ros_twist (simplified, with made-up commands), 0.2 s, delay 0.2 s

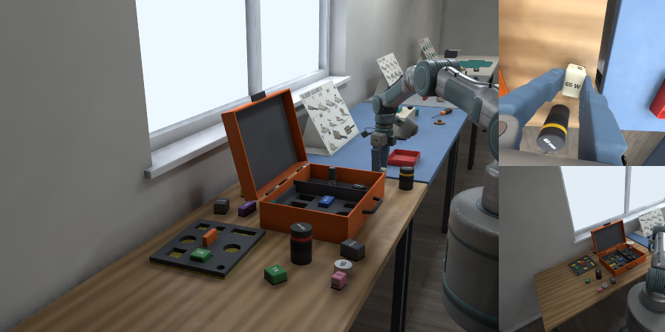R 573 -528 46, 0 -1 -100, -8 -100 1, 29. Base. Camera -122 1194 685, 58 -75 -32, -80 -60 -3

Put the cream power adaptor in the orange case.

twist: {linear: {x: -0.027, y: 0.175, z: 0.143}, angular: {x: -0.02, y: -0.02, z: 0.11}}
gripper: {position: 0.000}
cmd_vel: {linear: {x: 0.000, y: 0.000}, angular: {z: 0.00}}
